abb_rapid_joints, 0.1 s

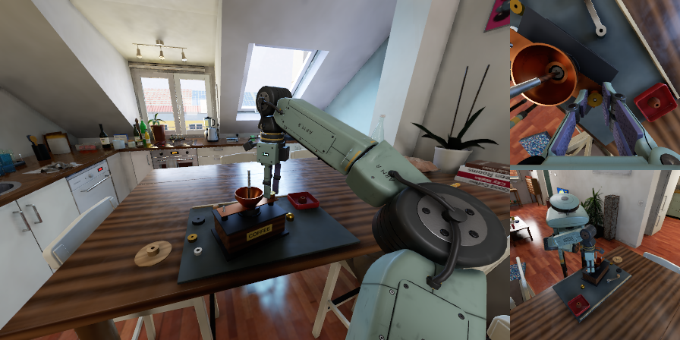R joints 38 124 -69 76 -60 113 -26, 708 82 130, 3 2 -100, 97 -23 3, 24. Torso joints 600. Base. Head 13 19. Camera 247 21 352, 92 21 -32, 22 -97 0
MoveAbsJ [37.8,123.8,-69.5,75.8,-59.7,112.7,-25.9], vmax, fine, tool0;
g_MoveTo 23.7;
Set_torso [599.7];
Set_base [0.0,0.0,0.0];
Set_head [12.9,19.0];

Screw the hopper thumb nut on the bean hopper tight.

MoveAbsJ [37.7,124.2,-70.4,75.0,-59.3,112.6,2.8], vmax, fine, tool0;
g_MoveTo 18.7;
Set_base [0.0,0.1,0.0];
